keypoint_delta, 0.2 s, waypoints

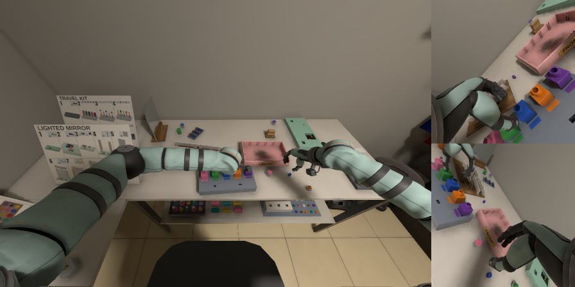R 319 516 350, 0 100 -1, -37 1 93, 31, tips 13 17 105, 20 61 105, 6 60 105. L 44 555 372, -1 100 1, 5 1 -100, 43, tips 13 -11 105, 20 -67 106, 6 -67 105. Base. Head 0 45. Camera 673, 0 74 68, 100 0 0

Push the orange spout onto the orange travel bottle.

R562533485511499512491499490t500501500i500498500m500498499 L418469499495499498507500499t500500500i500499500m500500500 B500500499
